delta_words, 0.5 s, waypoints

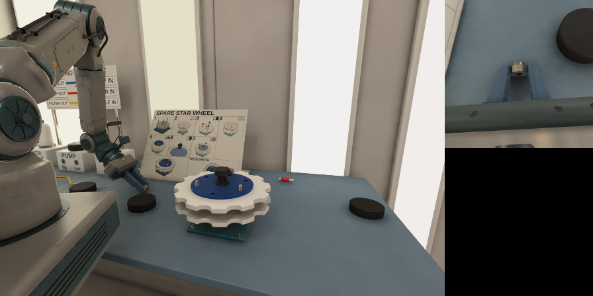R -282 290 702, 70 70 -13, -17 -1 -99, 24. Base. Camera 1172, -1 23 97, 100 2 0

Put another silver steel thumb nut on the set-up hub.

R left 1 up 5 tipleft 1 close 4 B500500500
